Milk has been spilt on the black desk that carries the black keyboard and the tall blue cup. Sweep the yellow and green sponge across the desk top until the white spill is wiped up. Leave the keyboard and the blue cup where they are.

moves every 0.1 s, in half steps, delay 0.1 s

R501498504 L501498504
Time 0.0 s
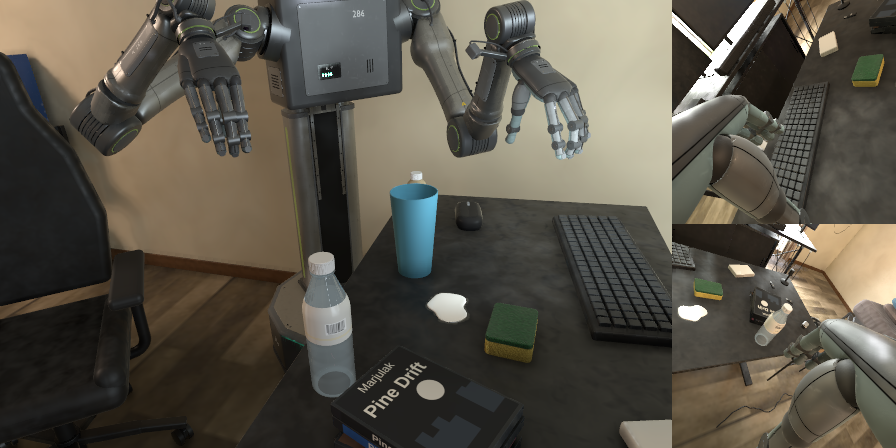C524 R452543447500600500541500409114t518487647i525624648m505625649r485625645l467623622e377541494 L592565476500600500459500591114t518513647i525376648m505376649r485375645l467377622e581577552

R508496491499500498500t500503501i500496501m500496500r500496500l500497501
R520492470498498494500t500507501i500493501m500493500r500493500l500495503
R535488440496496489500t500510501i500491500m500490500r500490500l500493504 L501498502
R551486413497494484500t500511500i500491500m500490500r500490500
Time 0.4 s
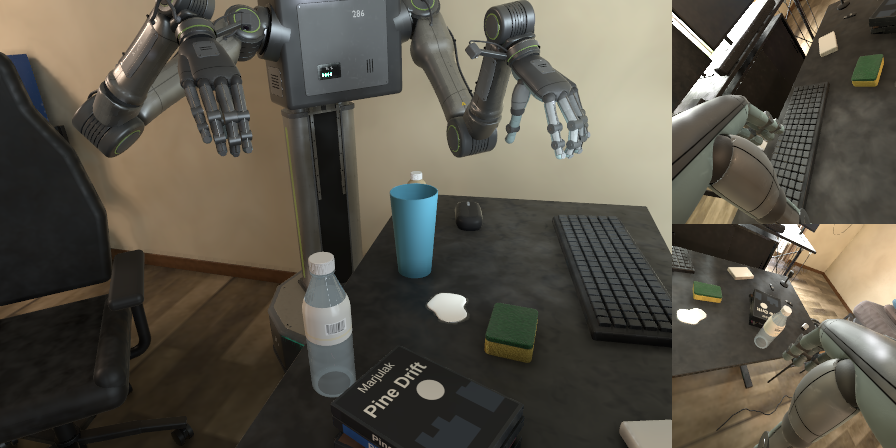C524 R454543444502600500541499409108t518493648i525618650m505619649r485620645l466619624e379542493 L592564476500600500459500591114t518513647i525376648m505376649r485375645l467377622e581577552

R563486397496492480500t500505500i500497500m500499500r500495500l501495502
R571488390494492481500t500510501i500495501m500497500r500495500l500495502
R577492388492490482500t500501500i500499500r500499500l500499501
R581496389492490484500t500502500i500497500m500495500r500496500l499500500 L501498504
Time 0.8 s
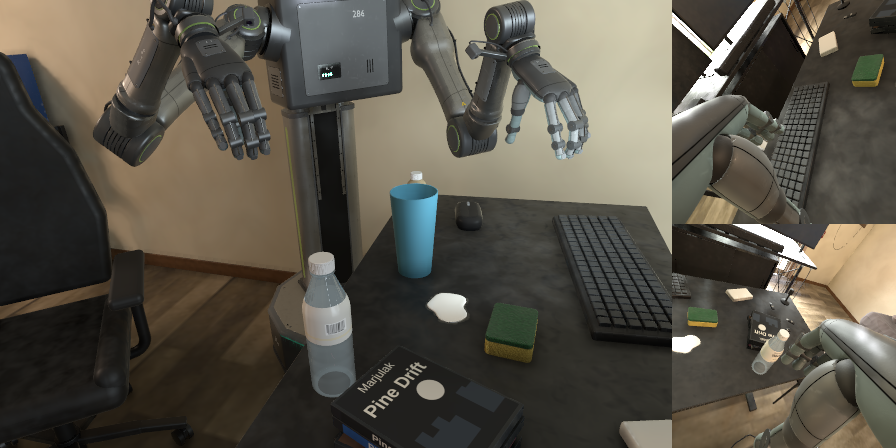C524 R463541430511599499545494411094t518501648i525612650m505614649r485612645l468610628e391546487 L592565476500600500459500591114t518513647i525376648m505376649r485375645l467377622e581577551

R586504391491490486500i500498499m500495500l500501500
R592510398492490488500t500503500i500499500m500499500r500498500
R601518405493488492500t501518500i500492501m500495500
R606524412492488494500t500499500i500499500m500499500
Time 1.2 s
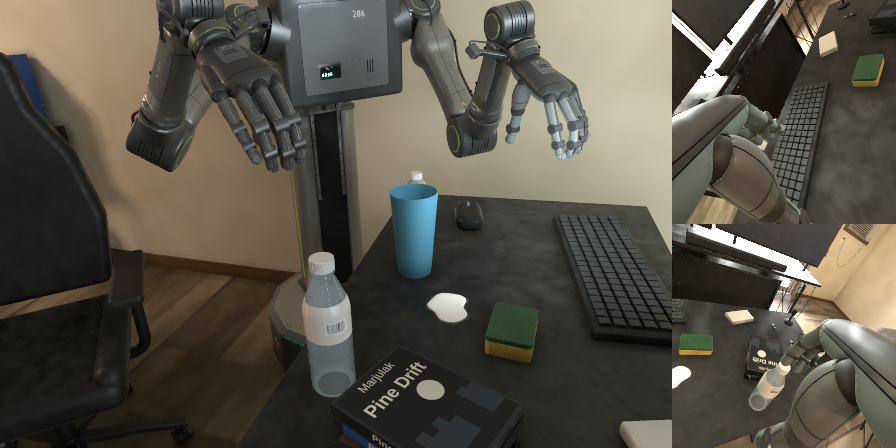C524 R479542409520598497550487414086t518505649i525608649m505609649r485608645l467609629e409548480 L592565476500600500459500591114t518513647i525376648m505376649r485375645l467377622e581577552

R613530422492486496500t500502500i500498500m500498500
R618534431492486501500t499491499i500504499m500501500
R623538444492484503500
R628542455493484504500
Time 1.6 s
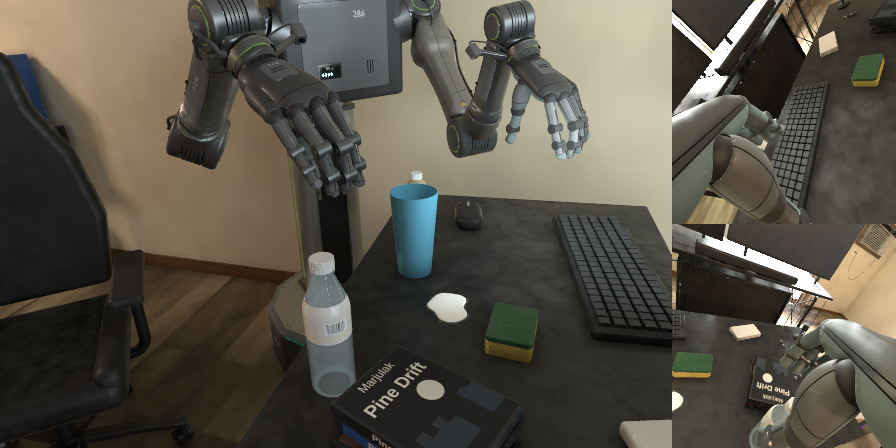C524 R495547397522597497556485418080t518508649i525606650m505607649r485608645l468609629e429548476 L592565476500600500459500591114t518513647i525376648m505376649r485375645l467377622e581577552

R630546467494482506500
R633548477492482509500
R633550489491480511500
R635550499491478511500
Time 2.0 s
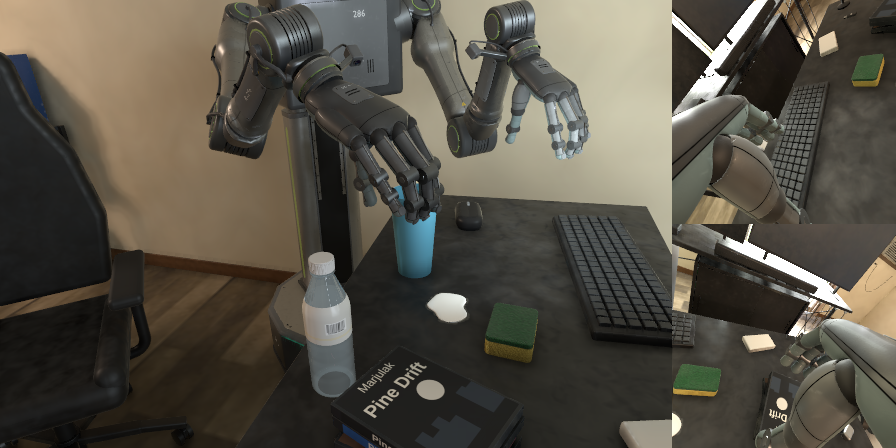C524 R518556389518598496565485426086t518504648i525608649m505607649r485608645l468609629e449545475 L592565476500600500459500591114t518513647i525376648m505376649r485375645l467377622e580577551

R635552512492476513500
R635552520491476516500
R630552530491474516500
R625550541491474518500
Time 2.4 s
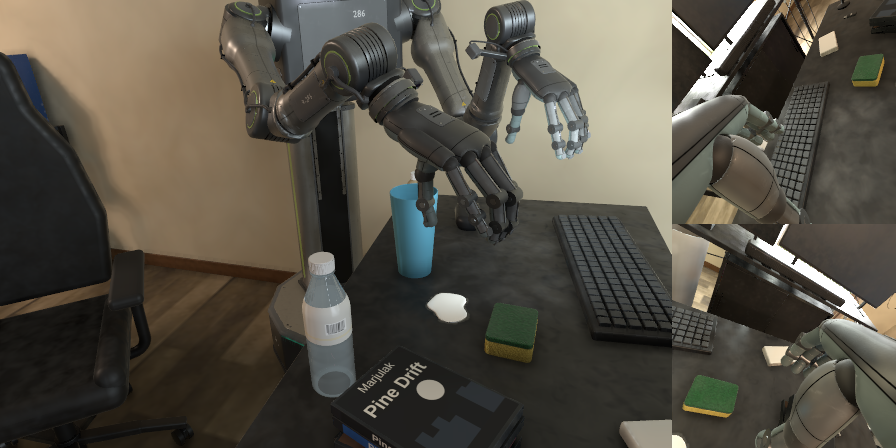C524 R537564390512599495575488435086t518504648i525608649m505607649r485608645l468609629e468540477 L592565476500600500459500591114t518513647i525376648m505376649r485375645l467377622e580577551

R605544543491476516500
R582534538492480513500
R553522527
R526510515497494503500
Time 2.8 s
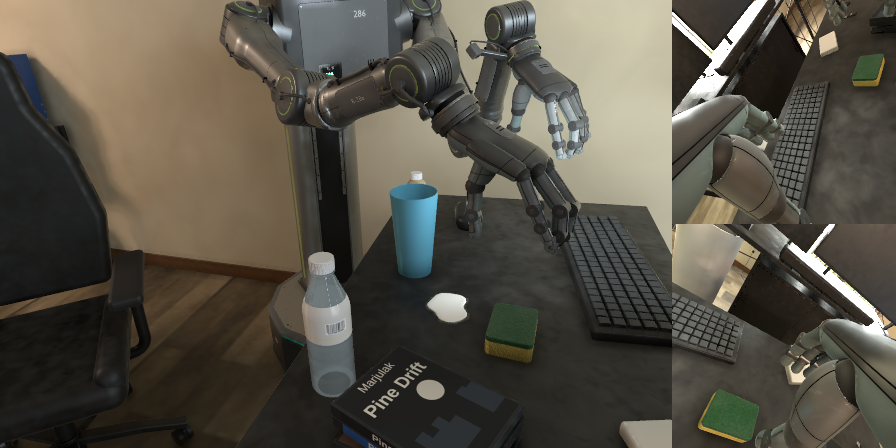C524 R556572396504600492584492446086t518504648i525608649m505607649r485608645l468609629e483535480 L593565476500600500459500591114t518513647i525376648m505376649r485375645l467377622e580577551

hold
hold
hold
hold
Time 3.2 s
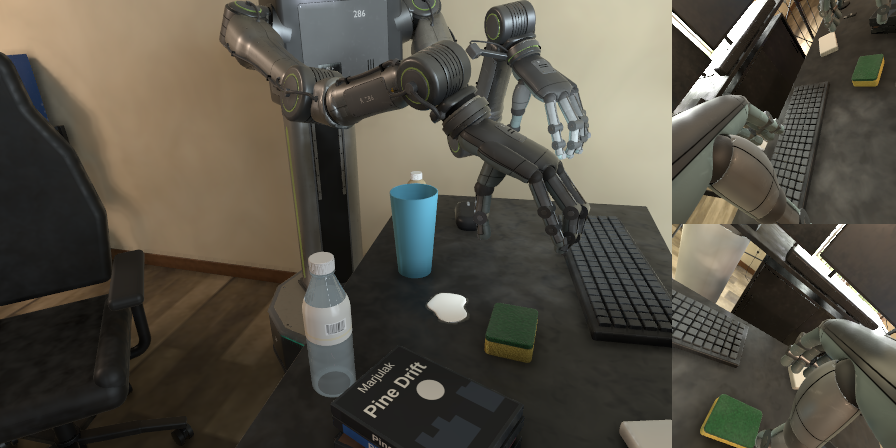C524 R559573397502600490585493448086t518504648i525608649m505607649r485608645l468609629e486534481 L592565476500600500459500591114t518513647i525376648m505376649r485375645l467377622e580577551

hold
R498496507
R497494509
hold
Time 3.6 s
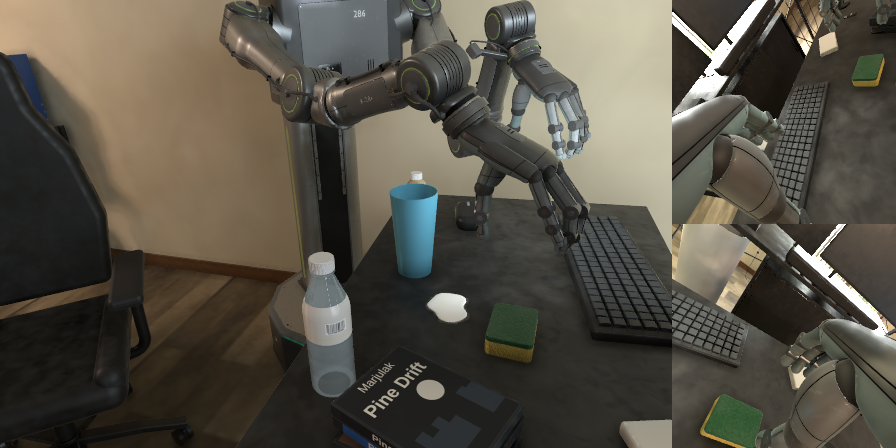C524 R559573397503600491585493448086t518504648i525608649m505607649r485608645l468609629e486534481 L592565476500600500459500591114t518513647i525376648m505376649r485375645l467377622e580577551

hold
hold
hold
R497500503 L499500503
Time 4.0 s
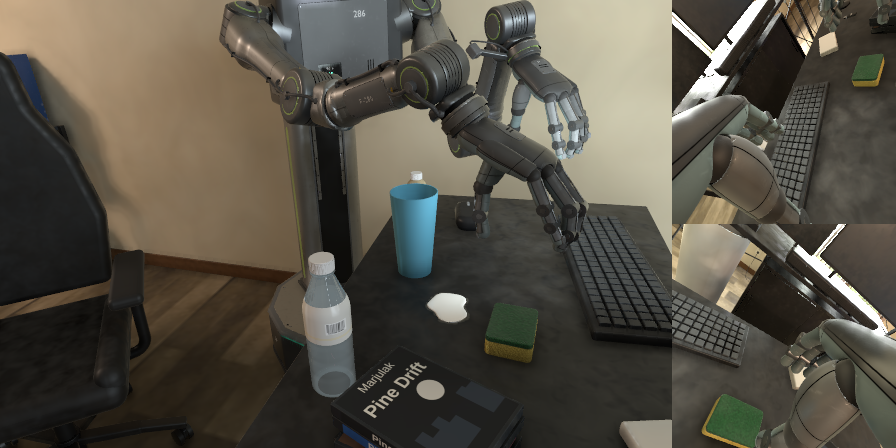C524 R559573398503600491585493448086t518504648i525608649m505607649r485608645l468609629e485535482 L592565476500600500459500591114t518513647i525376648m505376649r485375645l467377622e580577551

R497510503e506498498 L499512503e502512499
R497526503e506516498 L499528503e503530501
R499546504e506532498 L499548503e501546502
R499560504e506542500 L500562500e499558504
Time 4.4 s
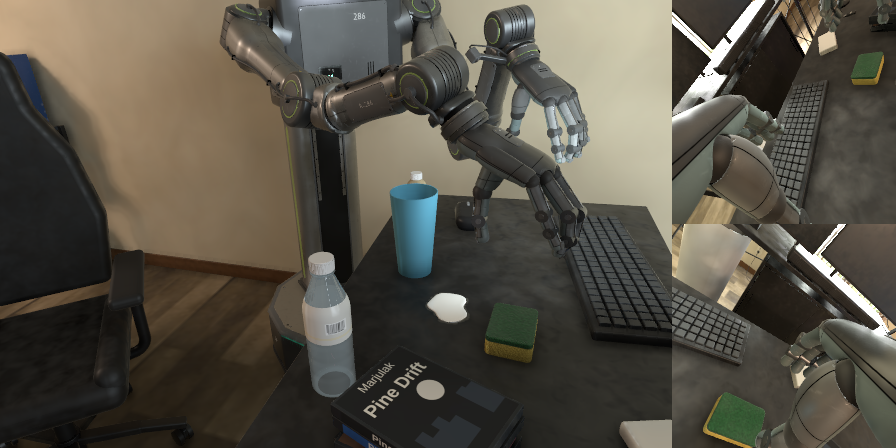C524 R559576398503600491585493448086t518504648i525608649m505607649r485608645l468609629e485536482 L592568476500600500459500591114t518513647i525376648m505376649r485375645l467377622e580579552

R499558504e506544500 L501560502e501558504
R497556505e506544498 L499556503e501556502
R497548505e506540498 L499548503e504552499
R497548505e506540498 L499548503e504550499
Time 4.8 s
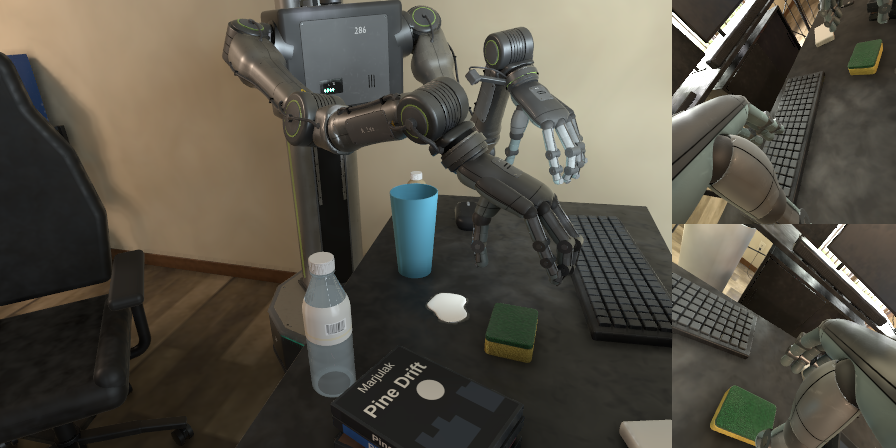C524 R559586397503600491585493448086t518504648i525608649m505607649r485608645l468609629e485545482 L592578476500600500459500591114t518513647i525376648m505376649r485375645l467377622e580588552

R499542504e506536498 L499542503e505546496
R499528503e505526496 L499528503e508534493
hold
hold
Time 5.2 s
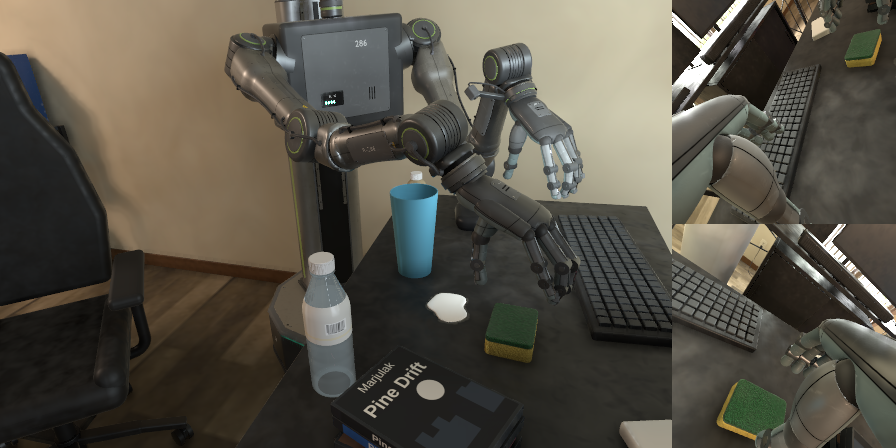C524 R559593398503600491585493448086t518504648i525608649m505607649r485608645l468609629e485553482 L592584476500600500459500591114t518513647i525376648m505376649r485375645l467377622e580596552

R497496505
hold
L500500500
hold
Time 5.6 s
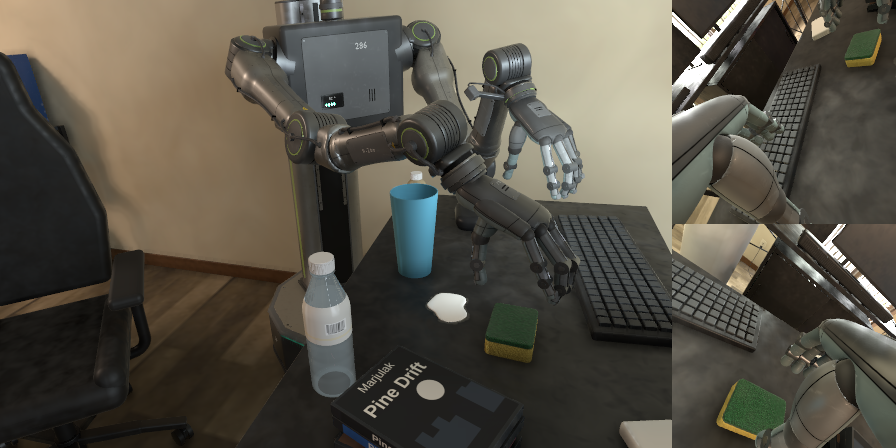C524 R559593397503600490585493448086t518504648i525608649m505607649r485608645l468609629e485555481 L592584476500600500459500591114t518513647i525376648m505376649r485375645l467377622e580597551

R499506503
R499528503
R497552503
R497572503
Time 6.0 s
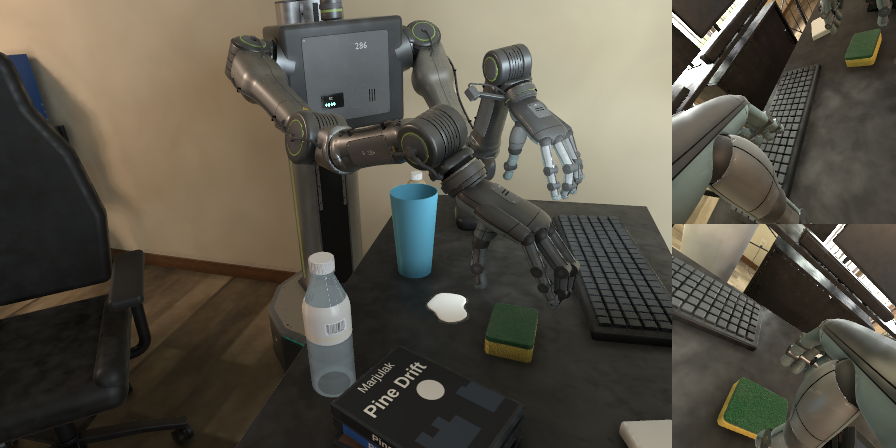C524 R559595397503600491585493448086t518504648i525608649m505607649r485608645l468609629e485555482 L592585476500600500459500591114t518513647i525376648m505376649r485375645l467377622e580597551

R497580503
R497574505
R497560505
R497536505
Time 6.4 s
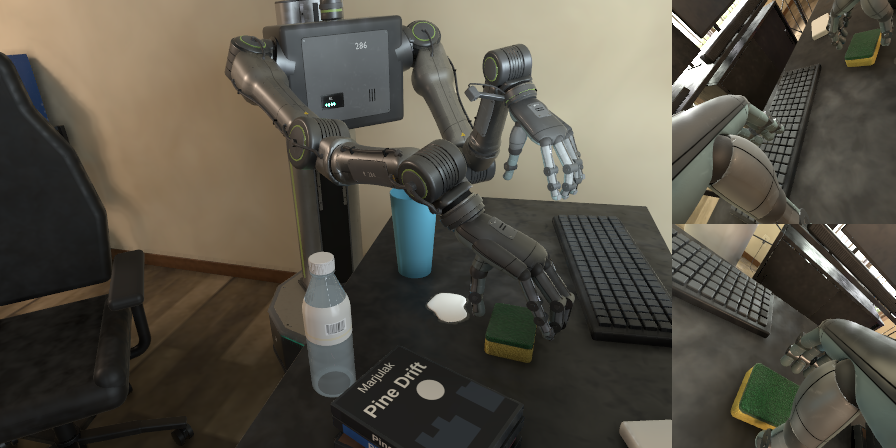C524 R559608397503600491585493448086t518504648i525608649m505607649r485608645l468609629e486558483 L592585476500600500459500591114t518513647i525376648m505376649r485375645l467377622e580597551

hold
hold
Rt500503500i500497500m500498500r500498500l500497501
Rt500507500i500494500m500494500r500494500l500494501
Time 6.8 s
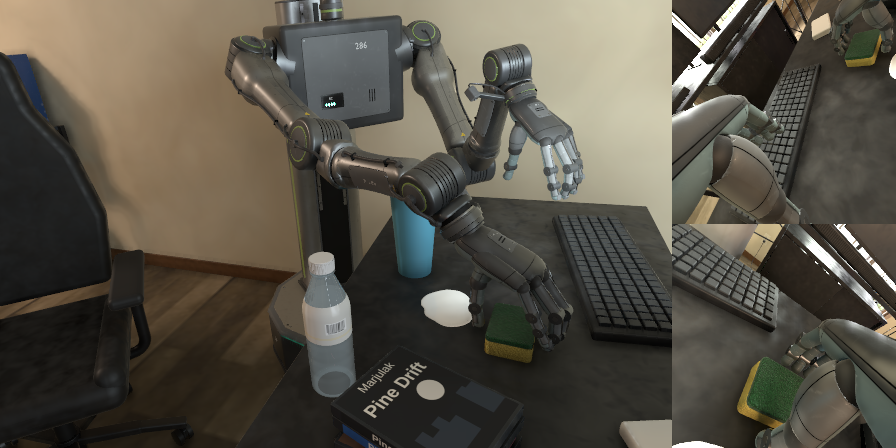C524 R559611397503600491585493448086t518504648i525608649m505607649r485608645l468608629e486558483 L592585476500600500459500591114t518513647i525376648m505376649r485375645l467377622e580597551

Rt500510500i500491500m500491500r500491500l500491500
Rt500511500i500490500m500489500r500489500l499492499
Rt500510500i500489500m500490500r500489500l499495498
Rt500503500i500498500m500499500r500494500
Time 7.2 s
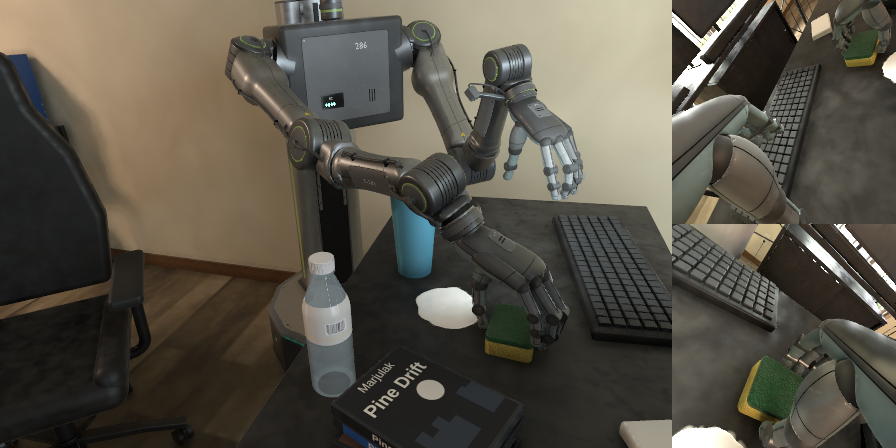C524 R559612397503600491585493448067t518514648i525599649m505598649r485599645l468597631e486558483 L592585476500600500459500591114t518513647i525376648m505376649r485375645l467377622e580597551

Rt500507500i500497500m500499500r500495500l500498500
Rt500508500i500497500m500499500r500496500l500497500
R497492505
R497478505t500507499i500496500m500497500r500495500l500497500
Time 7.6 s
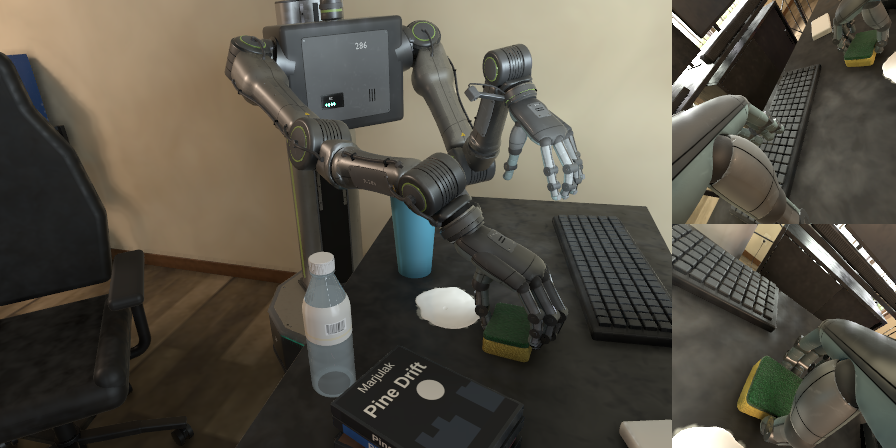C524 R559611397503600491585493448057t518519648i525593649m505595649r485593645l467593630e486558483 L592585476500600500459500591114t518513647i525376648m505376649r485375645l467377622e580597551

R497464505t500507499i500496500m500496500r500495500l500497500
R497458505i500496500r500495500l500497500
R498460507i500496499m500496499l500497500
Rt499505499r500496500
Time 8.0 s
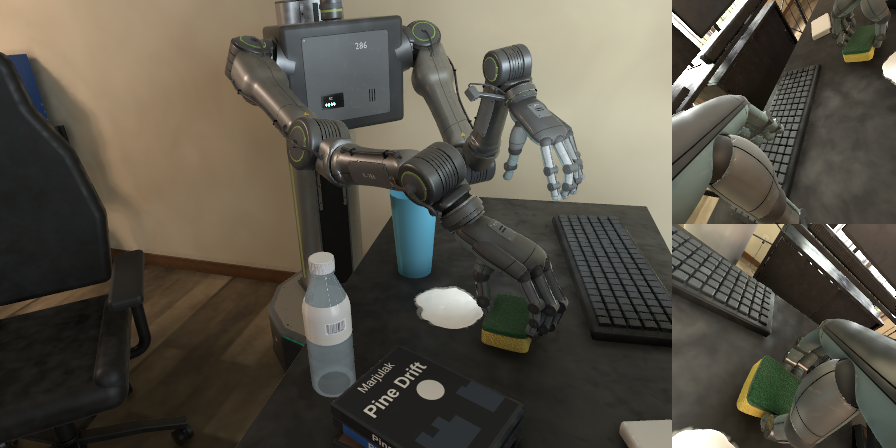C524 R559607397503600490585493448052t519521648i525591649m505592649r485589645l467590630e486558483 L592585476500600500459500591114t518513647i525376648m505376649r485375645l467377622e580597551

Rt499503500i500498500l500498500
R497494505501498502500m500499500
Rt499502500i500499500
hold
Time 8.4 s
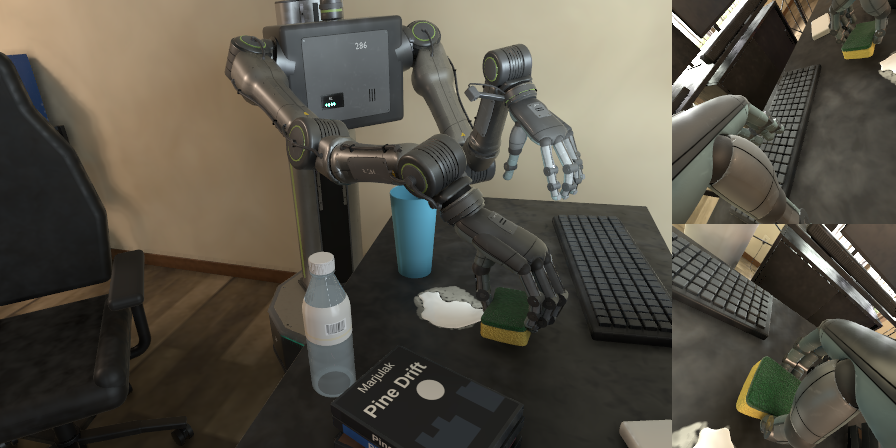C524 R559605397502600491586493449053t519520648i525590649m505591649r485587645l467588630e486558483 L592585476500600500459500591114t518513647i525376648m505376649r485375645l467377622e580597551

hold
Ri500499500
Rt499503500
hold
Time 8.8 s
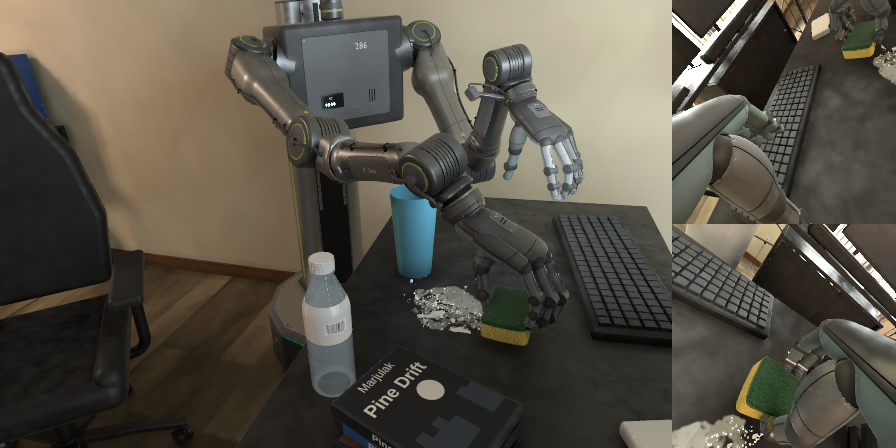C524 R559604397502600491586494449054t519519648i525591649m505591649r485587645l467588630e486557483 L592585476500600500459500591114t518513647i525376648m505376649r485375645l467377622e580597551

Ri500499500
hold
hold
hold
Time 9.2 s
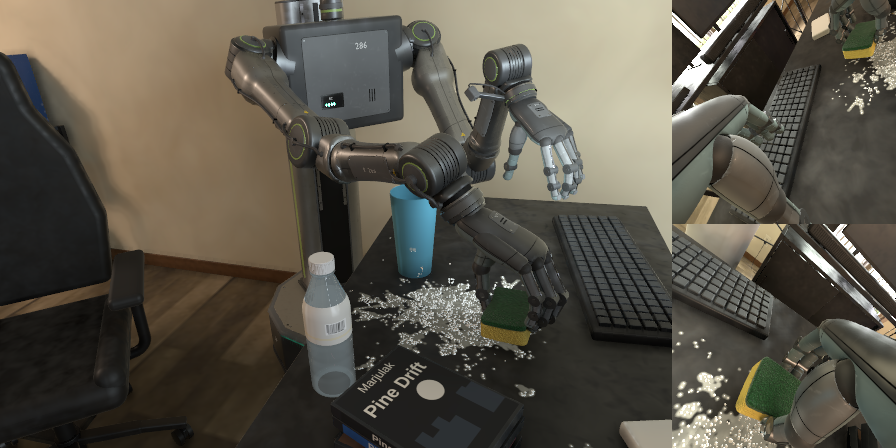C524 R559604397502600491586494449055t519518649i525591649m505591649r485587645l467588630e486557483 L592585476500600500459500591114t518513647i525376648m505376649r485375645l467377622e580597551

hold
hold
hold
hold
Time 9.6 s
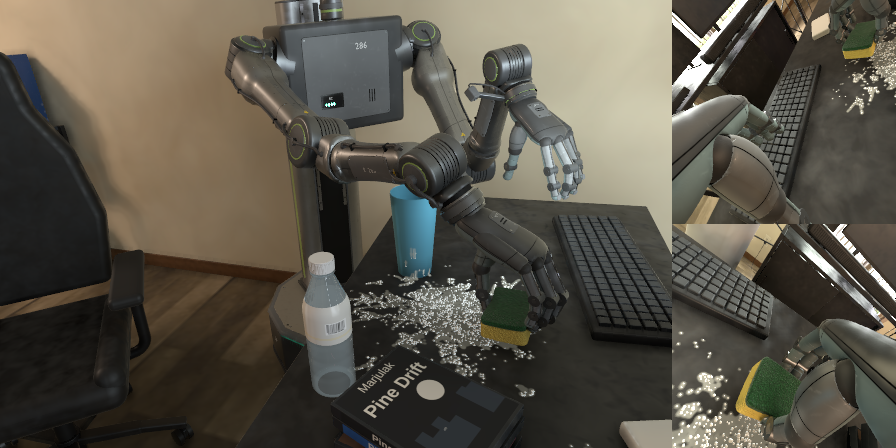C524 R559604397502600491586494449055t519518649i525591649m505591649r485587645l467588630e486557483 L592585476500600500459500591114t518513647i525376648m505376649r485375645l467377622e580597551

hold
hold
hold
hold
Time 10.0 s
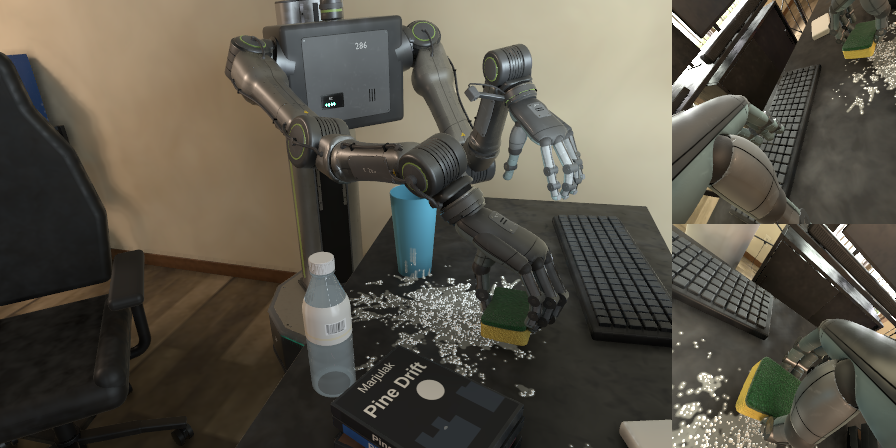C524 R559604397502600491586494449055t519518649i525591649m505591649r485587645l467588630e486557483 L592585476500600500459500591114t518513647i525376648m505376649r485375645l467377622e580597551

hold
hold
hold
R520498516
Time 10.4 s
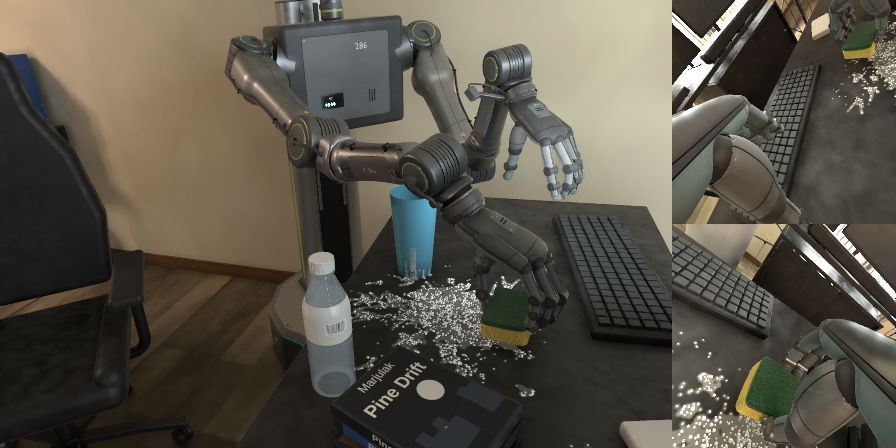C524 R559604397502600491586494449055t519518649i525591649m505591649r485587645l467588630e486557483 L592585476500600500459500591114t518513647i525376648m505376649r485375645l467377622e580597551

R542500530499498498500
R564500546499496498500
R571504550497496499500
R559516544
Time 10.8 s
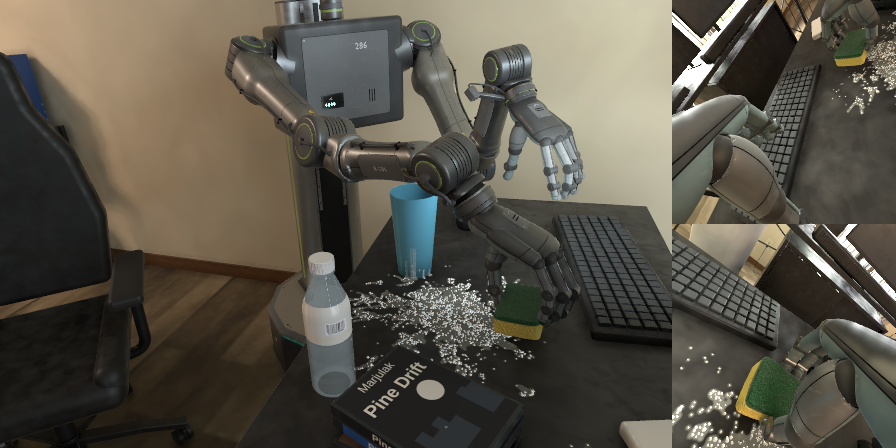C524 R566605401503600491586493450055t519518649i525591649m505591649r485587645l467588630e489557484 L592585476500600500459500591114t518513647i525376648m505376649r485375645l467377622e580597551

R540528531
R518528517500498500500 L499498503
R505522509
R500516506
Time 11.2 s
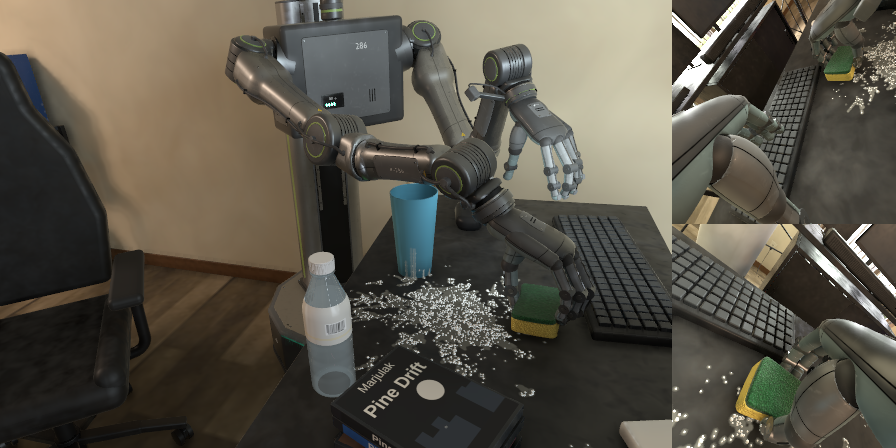C524 R573609406503599490587493451055t519518649i525591649m505591649r485587645l467588630e494557488 L592585476500600500459500591114t518513647i525376648m505376649r485375645l467377622e580597551

R496514506
R491510499500504500500
R485506492500508500500
R475504483500514500500
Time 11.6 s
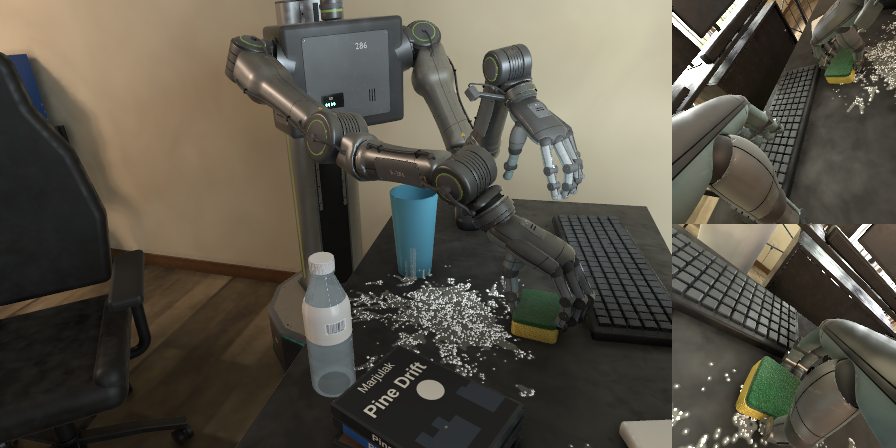C524 R573612405503600490587493451055t519518649i525591649m505591649r485587645l467588630e495556488 L593585476500600500459500591114t518513647i525376648m505376649r485375645l467377622e580597551

R467502477499518498500
R461500473500522500500
R459500472500522500500
R459500472500522500500
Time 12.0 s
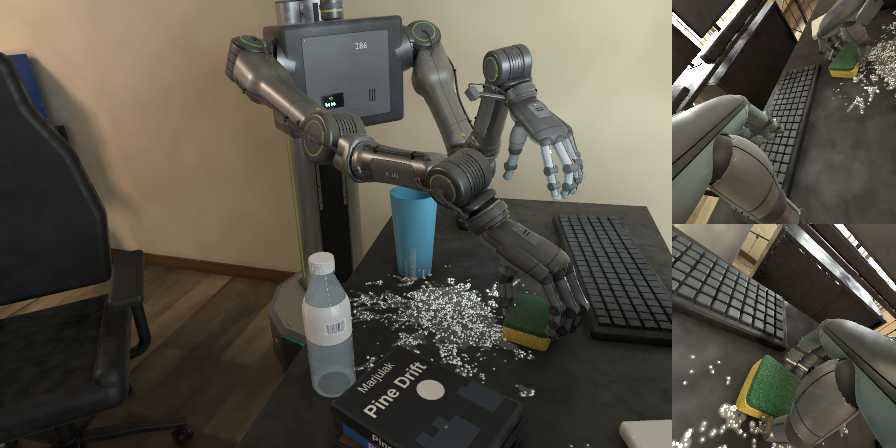C524 R568612401502600490581493442055t519518649i525591649m505591649r485587645l467588630e493556487 L593585476500600500459500591114t518513647i525376648m505376649r485375645l467377622e580597552

R458500474498520501500
R458500476498518501500
R456500477500516500500
R454500477500514500500
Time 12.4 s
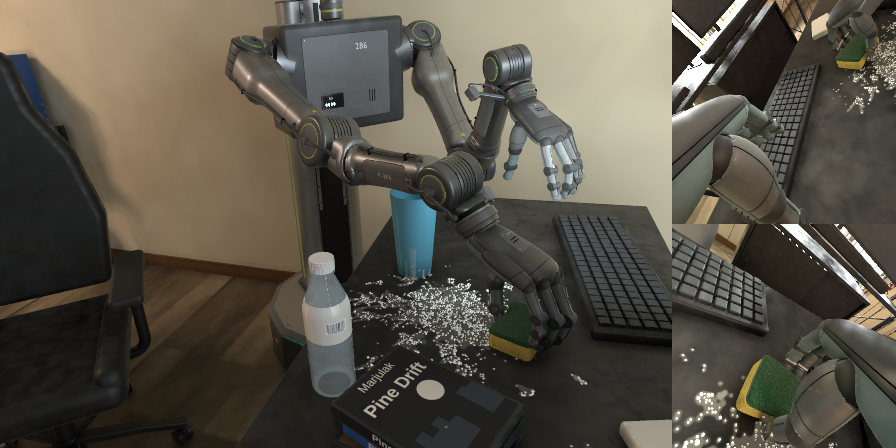C524 R562612396501599490574492433055t519518649i525591649m505591649r485587645l467588630e491557486 L593585476500600500459500591114t518513647i525376648m505376649r485375645l467377622e580597551

R453500478500514500500
R453500480
R454500482
R454500482
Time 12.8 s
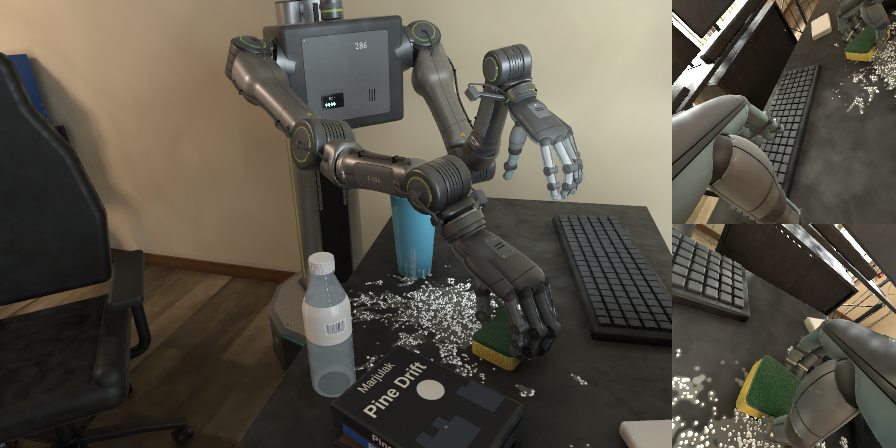C524 R556612391500599490570492429055t519518649i525591649m505591649r485587645l467588630e488559484 L592585476500600500459500591114t518513647i525376648m505376649r485375645l467377622e580597551

R452500482
R451500485
R451500485
R449500487
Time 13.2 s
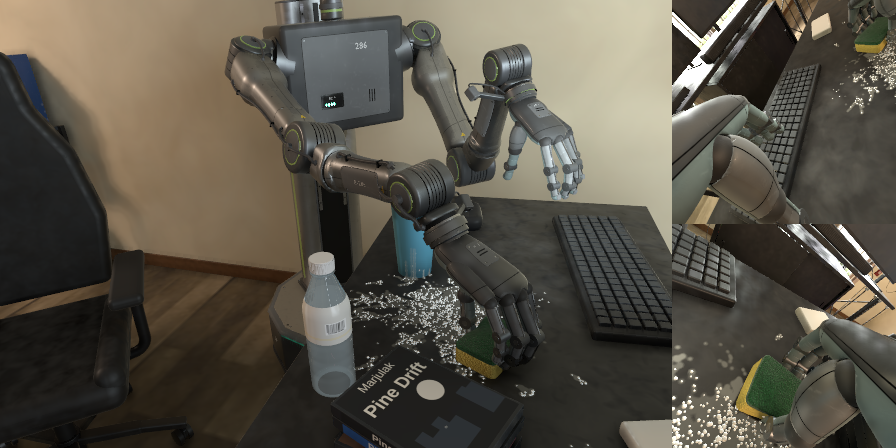C524 R548612388500599490569492428055t519518649i525591649m505591649r485587645l467588630e483559482 L592585476500600500459500591114t518513647i525376648m505376649r485375645l467377622e580597551

R449500492
R449500498500496500500
R446500503500490500500
R447500511500484500500
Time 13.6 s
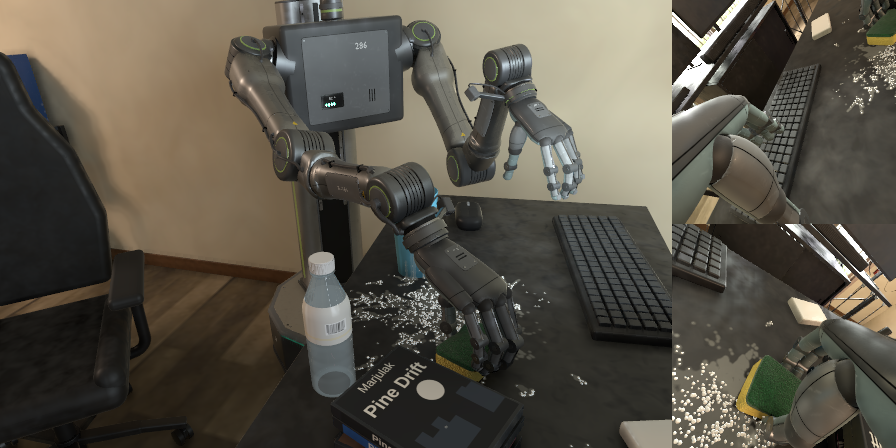C524 R541612386500599489570492429055t519518649i525591649m505591649r485587645l467588630e478563481 L592585476500600500459500591114t518513647i525376648m505376649r485375645l467377622e580597552

R451500516500480500500
R453502522501478502500
R454502526503478501500
R454500528502476499500
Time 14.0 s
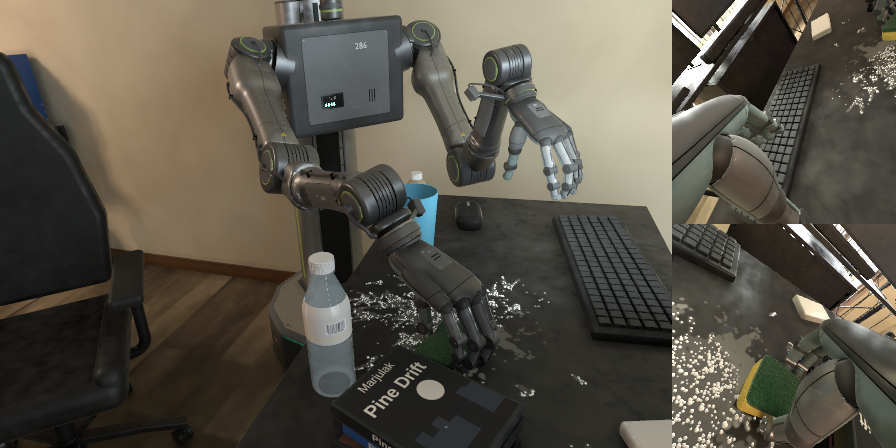C524 R533612388501599489577492437054t519519649i525591649m505591649r485587645l467588630e470569481 L592585476500600500459500591114t518513647i525376648m505376649r485375645l467377622e581597552

R455500530502476499500
R456500532500476500500
R458502531500476500500
R457500529500476500500
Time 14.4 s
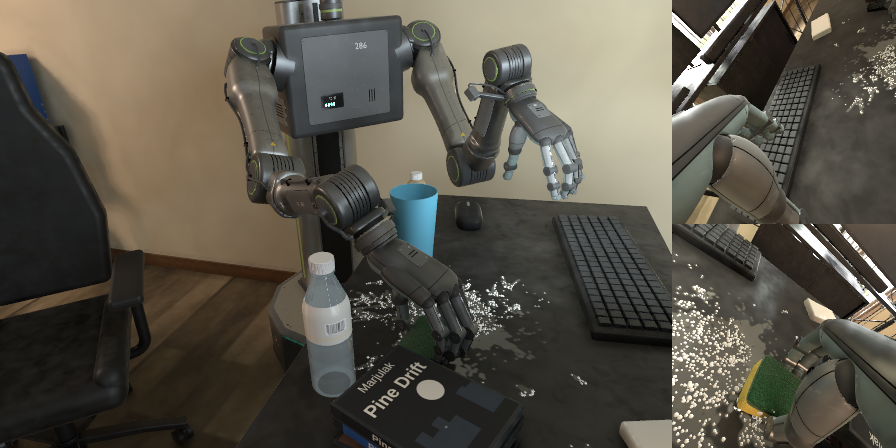C524 R526612392503599489585492448054t519519649i525591649m505591649r485587645l467588630e462574482 L592585476500600500459500591114t518513647i525376648m505376649r485375645l467377622e581597552

R457500529503476501500
R454500528503476501500
R454500528503476501500
R456500527502476499500
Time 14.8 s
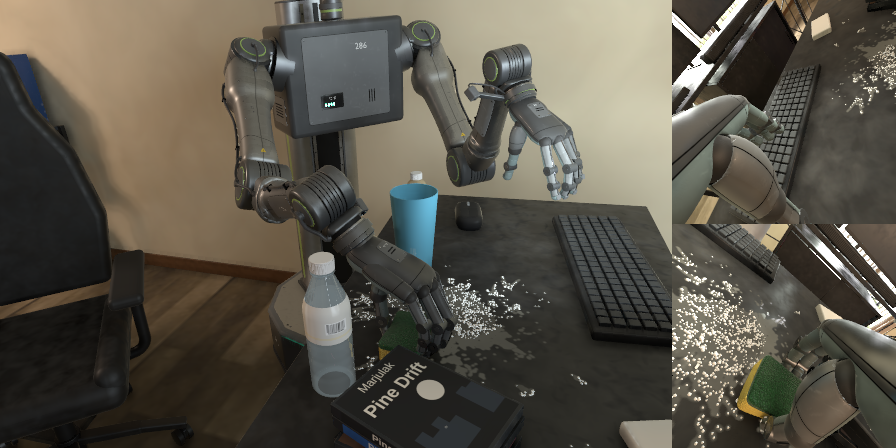C524 R519612396504599490591492460054t519519649i525591649m505591649r485587645l467588630e455578482 L592585476500600500459500591114t518513647i525376648m505376649r485375645l467377622e581597552

R457500529500476500500
R457502529500476500500
R458500531500476500500
R458502533503476501500
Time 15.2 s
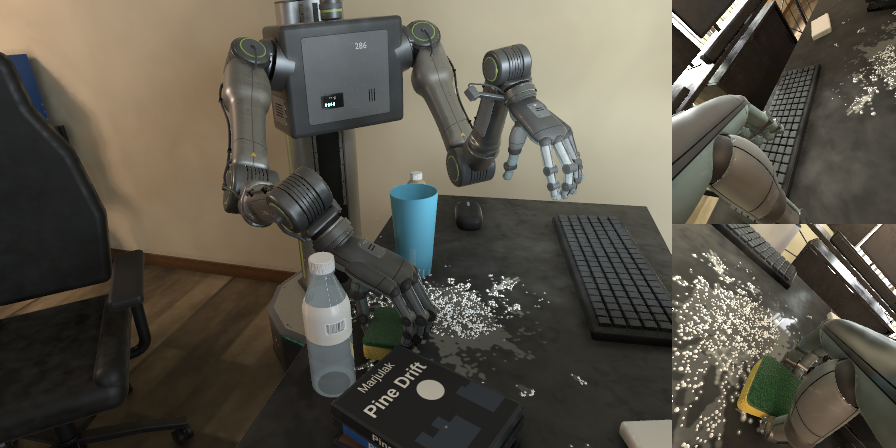C524 R513612400505599490596492472054t519519649i525591649m505591649r485587645l467588630e448580482 L592585476500600500459500591114t518513647i525376648m505376649r485375645l467377622e581597552

R461500534503474501500
R461500536503474501500
R465500539500476500500
R468502542500476500500
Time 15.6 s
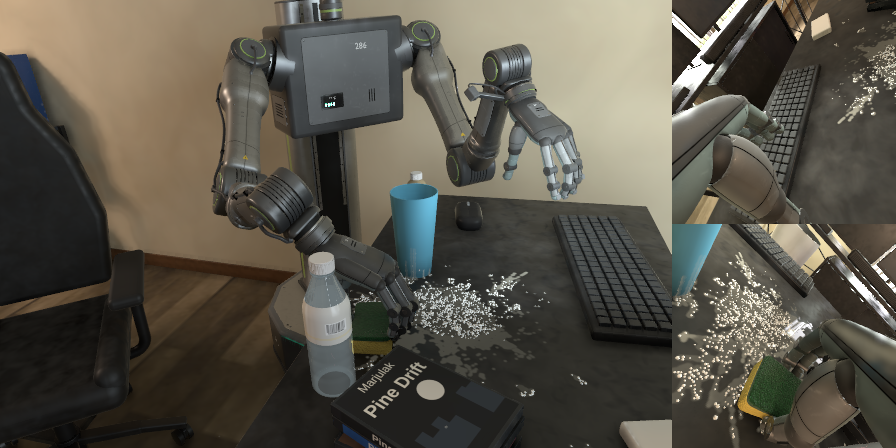C524 R506612405506599491599493486054t519519649i525591649m505591649r485587645l467588630e443581483 L592585476500600500459500591114t518513647i525376648m505376649r485375645l467377622e581597552

R470500544500478500500
R473500545503484501500
R477500546503490501500
R482500546
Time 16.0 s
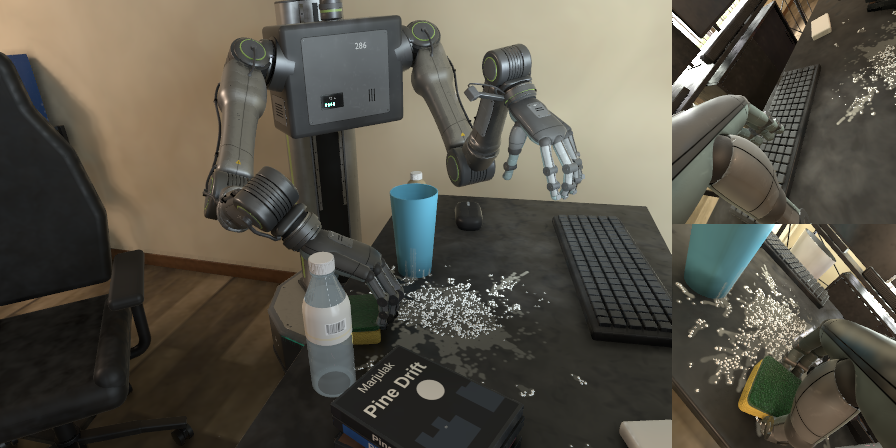C524 R502612412507599492600493497054t518519649i525591649m505591649r485587645l467588630e437584485 L592585476500600500459500591114t518513647i525376648m505376649r485375645l467377622e581597551

R485502545
R490500533
hold
R499500509
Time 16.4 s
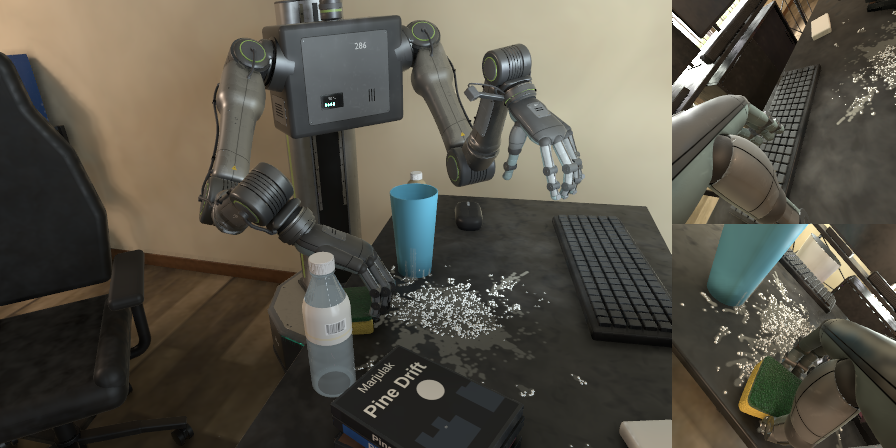C524 R500612417507599492600493498054t518519648i525591649m505591649r485587645l467588630e433588488 L592585476500600500459500591114t518513647i525376648m505376649r485375645l467377622e581597551

hold
hold
hold
hold
